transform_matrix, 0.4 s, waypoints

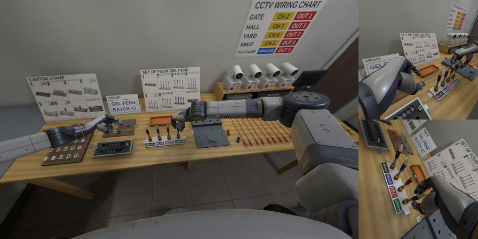R 539 -54 114, 0 0 -100, 76 64 0, 22, tips 15 28 124, 24 65 125, 7 66 125, -10 40 65, -21 39 59. L 533 249 175, 3 -73 -68, -92 24 -30, 10, tips 15 -29 124, 15 -64 125, 7 -44 74, -10 -40 66, -21 -39 60. Base. Head -7 49. Camera 128 -9 657, 66 -8 -75, -12 -99 0
right matrix: -0.644 0.765 -0.001 0.539 0.765 0.644 -0.003 -0.054 -0.001 -0.003 -1.000 0.114; gripper: 0.022; thumb: 0.015 0.028 0.124; index: 0.024 0.065 0.125; middle: 0.007 0.066 0.125; ring: -0.010 0.040 0.065; little: -0.021 0.039 0.059
left matrix: -0.386 -0.922 0.029 0.533 -0.636 0.243 -0.732 0.249 0.668 -0.301 -0.681 0.175; gripper: 0.010; thumb: 0.015 -0.029 0.124; index: 0.015 -0.064 0.125; middle: 0.007 -0.044 0.074; ring: -0.010 -0.040 0.066; little: -0.021 -0.039 0.060
base: 0.000 0.000 0.000
head: -0.120 0.849

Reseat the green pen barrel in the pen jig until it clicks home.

right matrix: -0.646 0.763 0.000 0.539 0.763 0.646 0.005 -0.054 0.004 0.004 -1.000 0.126; ring: -0.010 0.040 0.066; little: -0.021 0.040 0.060
left matrix: -0.395 -0.918 0.036 0.534 -0.640 0.248 -0.727 0.248 0.659 -0.310 -0.686 0.175; middle: 0.006 -0.044 0.073
